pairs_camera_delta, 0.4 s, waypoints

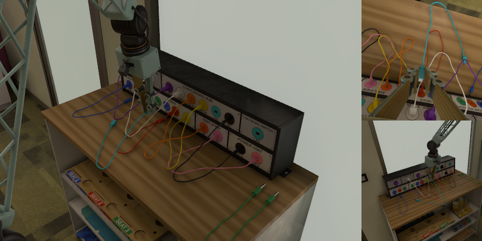R -116 -48 1259, 10 74 67, -75 -38 54, 14. Base. Camera 817, 0 -83 -56

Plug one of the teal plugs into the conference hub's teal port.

position x=+115 y=-9 z=-50 rotation rx=-0.5 ry=+3.1 rz=+1.1 grip=-14
